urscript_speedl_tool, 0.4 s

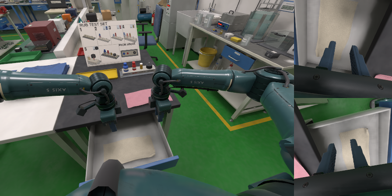R 53 440 341, 1 100 -4, 26 -4 -97, 30. L -141 440 293, 2 100 -4, -25 5 97, 30. Base. Camera 1280, 0 69 72, 100 0 0

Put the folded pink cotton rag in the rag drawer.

speedl(in_tool([0.145, -0.176, -0.022, 0.06, 0.01, 0.00]), a=5) # right
rq_move(186) # right
speedl(in_tool([-0.145, 0.174, -0.018, -0.04, 0.02, 0.00]), a=5) # left
rq_move(186) # left
set_base([0.000, 0.000, 0.000])
